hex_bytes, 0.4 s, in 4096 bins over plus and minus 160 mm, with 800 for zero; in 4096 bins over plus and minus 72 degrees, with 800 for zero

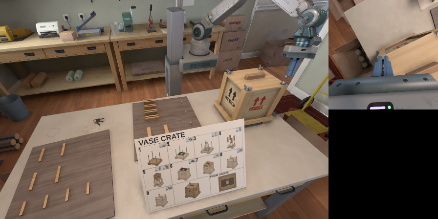R 585 362 658, -5 97 -25, -99 -1 15, 3. Base. Camera 687, -2 66 76, 100 3 0

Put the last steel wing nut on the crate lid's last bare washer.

7C37EF90F800800800FFE800800800
